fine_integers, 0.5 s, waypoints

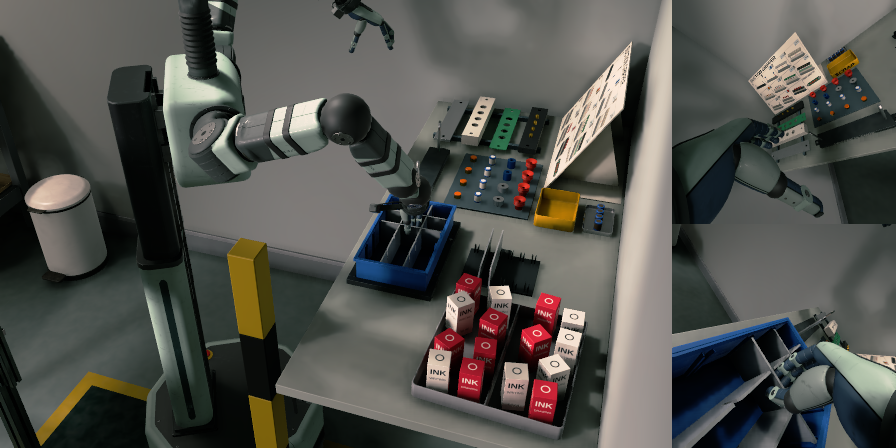R 475 -162 59, 0 6 -100, 29 96 5, 9, tips 13 29 104, 18 51 106, 4 49 105, -11 48 102. L 469 227 344, 0 0 -100, -100 0 0, 81, tips 13 10 103, 18 -89 104, 3 -89 105, -11 -90 102. Base. Camera 114 -1518 1076, 11 80 -58, 99 -16 -3
47456,-16164,5859,-4536,-31024,-883,884,1285,2859,10412,1821,5075,10554,396,4931,10471,-1069,4840,10195,46881,22684,34449,22208,-22214,-31,8060,1262,1030,10332,1774,-8899,10427,338,-8948,10526,-1055,-9013,10209,0,0,0

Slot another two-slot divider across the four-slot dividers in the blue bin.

47441,-16234,7528,-4536,-31025,-886,1027,1294,2851,10436,1818,5065,10556,397,5000,10523,-1069,5125,10204,46859,22732,34447,22206,-22223,-20,8060,1259,1028,10332,1776,-8899,10427,338,-8948,10526,-1057,-9014,10209,64,-23,-2
